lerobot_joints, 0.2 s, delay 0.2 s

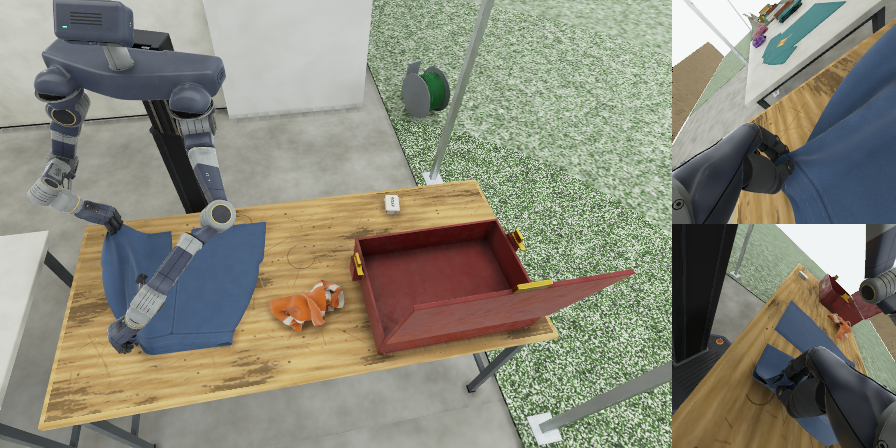R joints 75 30 -92 117 68 -98 -64, 287 -105 115, 0 0 -100, -26 97 0, 0, tips 17 48 121, 21 61 126, 4 56 124, -12 52 122, -28 55 109. L joints 22 61 -66 42 84 -59 -58, 638 120 66, 1 0 -100, -45 89 0, 0, tips 21 -48 121, 23 -62 126, 5 -55 124, -12 -52 122, -28 -54 109. Torso joints 613. Base. Camera 1000 769 1262, -60 -7 -80, -16 99 3
{"right_j1.pos": 74.6, "right_j2.pos": 30.0, "right_j3.pos": -91.8, "right_j4.pos": 116.9, "right_j5.pos": 68.4, "right_j6.pos": -98.3, "right_j7.pos": -64.1, "right_grip.pos": 0, "right_thumb_x.pos": 17.2, "right_thumb_y.pos": 48.2, "right_thumb_z.pos": 120.5, "right_index_x.pos": 21.1, "right_index_y.pos": 61.1, "right_index_z.pos": 126.0, "right_middle_x.pos": 4.2, "right_middle_y.pos": 55.6, "right_middle_z.pos": 123.9, "right_ring_x.pos": -12.5, "right_ring_y.pos": 52.4, "right_ring_z.pos": 122.0, "right_little_x.pos": -28.1, "right_little_y.pos": 54.5, "right_little_z.pos": 109.1, "left_j1.pos": 22.2, "left_j2.pos": 61.1, "left_j3.pos": -66.3, "left_j4.pos": 41.8, "left_j5.pos": 84.4, "left_j6.pos": -59.2, "left_j7.pos": -57.8, "left_grip.pos": 0, "left_thumb_x.pos": 21.3, "left_thumb_y.pos": -48.0, "left_thumb_z.pos": 120.6, "left_index_x.pos": 22.6, "left_index_y.pos": -62.5, "left_index_z.pos": 126.4, "left_middle_x.pos": 4.8, "left_middle_y.pos": -54.5, "left_middle_z.pos": 124.1, "left_ring_x.pos": -12.4, "left_ring_y.pos": -51.7, "left_ring_z.pos": 121.7, "left_little_x.pos": -27.9, "left_little_y.pos": -53.6, "left_little_z.pos": 109.2, "t1.pos": 612.8, "forward.pos": 0.0, "left.pos": 0.0, "turn_left.pos": 0.0}

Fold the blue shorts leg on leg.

{"right_j1.pos": 64.2, "right_j2.pos": 30.7, "right_j3.pos": -85.5, "right_j4.pos": 121.1, "right_j5.pos": 69.2, "right_j6.pos": -99.2, "right_j7.pos": -54.2, "right_grip.pos": 0, "right_thumb_x.pos": 20.5, "right_thumb_y.pos": 78.0, "right_thumb_z.pos": 101.3, "right_index_x.pos": 19.6, "right_index_y.pos": 34.4, "right_index_z.pos": 114.2, "right_middle_x.pos": 4.1, "right_middle_y.pos": 46.8, "right_middle_z.pos": 119.5, "right_ring_x.pos": -12.4, "right_ring_y.pos": 52.3, "right_ring_z.pos": 121.8, "right_little_x.pos": -28.0, "right_little_y.pos": 54.9, "right_little_z.pos": 109.2, "left_j1.pos": 25.0, "left_j2.pos": 62.0, "left_j3.pos": -66.7, "left_j4.pos": 44.8, "left_j5.pos": 84.8, "left_j6.pos": -61.8, "left_j7.pos": -57.8, "left_grip.pos": 0, "left_thumb_x.pos": 21.3, "left_thumb_y.pos": -79.0, "left_thumb_z.pos": 100.6, "left_index_x.pos": 19.3, "left_index_y.pos": -34.3, "left_index_z.pos": 114.1, "left_middle_x.pos": 5.0, "left_middle_y.pos": -45.8, "left_middle_z.pos": 119.8, "left_ring_x.pos": -13.0, "left_ring_y.pos": -51.8, "left_ring_z.pos": 121.6, "left_little_x.pos": -27.8, "left_little_y.pos": -53.9, "left_little_z.pos": 109.2, "t1.pos": 612.9, "forward.pos": 0.0, "left.pos": 0.0, "turn_left.pos": 0.0}
